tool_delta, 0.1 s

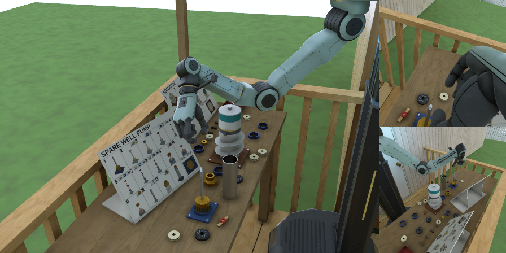R 5 688 1105, 33 93 -18, -48 0 -88, 28, tips 22 24 129, 22 89 130, 8 52 90, -13 49 80. Base. Camera 994, -2 50 87, 100 4 0

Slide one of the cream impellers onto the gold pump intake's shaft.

R519465509498501506501t500499500m500500500r500500500
